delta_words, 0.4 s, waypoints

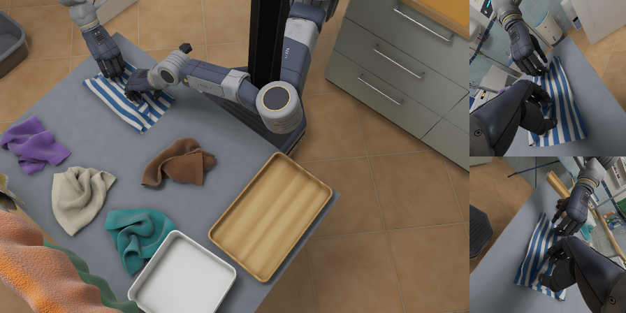R -373 1059 728, -7 99 -11, 66 -4 -75, 33, tips 14 23 124, 21 71 125, 4 71 126, -13 72 122, -28 74 110. L -261 1060 627, -9 99 -10, 89 3 -46, 33, tips 15 -23 125, 21 -71 126, 4 -71 125, -13 -71 122, -28 -74 109. Base. Camera 1099, 0 93 37, 100 0 0

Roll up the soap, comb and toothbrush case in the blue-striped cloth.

R right 5 up 12 away 17 tipaway 1 cw 25 tipright 3 open 3t500498500i500501500m500501500r500501500l500501500 L right 21 up 11 away 7 tipaway 3 ccw 25 open 3t500502500i500499500m500499500r500499500l500499500 B500500500
